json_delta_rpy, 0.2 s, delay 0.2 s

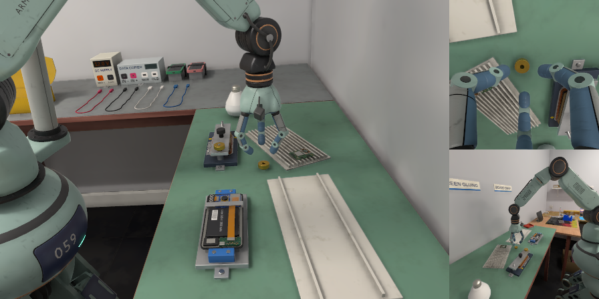R 421 284 64, 0 0 -100, -92 39 0, 45, tips 0 -31 147, 27 15 147, -27 16 147. Base. Camera 531 -441 430, -24 86 -45, 97 23 -8

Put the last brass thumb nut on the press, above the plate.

{"arm": {"position": {"x": 0.1, "y": -0.1, "z": -4.5}, "grip": 0.31, "thumb": {"thumb_x": 0.0, "thumb_y": 2.2, "thumb_z": 0.1}, "index": {"index_x": -1.4, "index_y": -1.0, "index_z": 0.0}, "middle": {"middle_x": 1.5, "middle_y": -1.4, "middle_z": -0.1}}}
